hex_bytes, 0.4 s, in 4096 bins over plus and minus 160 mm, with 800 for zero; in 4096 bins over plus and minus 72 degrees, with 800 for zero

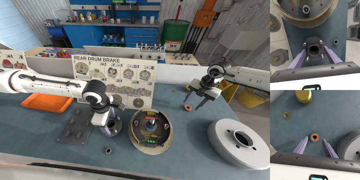R 357 481 325, 0 100 0, 69 0 -72, 64. L -132 476 196, -1 100 0, -10 0 -100, 82. Base. Head 6 47. Camera 537, 0 73 68, 100 0 0

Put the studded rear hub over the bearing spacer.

8008008008008008007F47FA80581A800800800AB4800800800800800
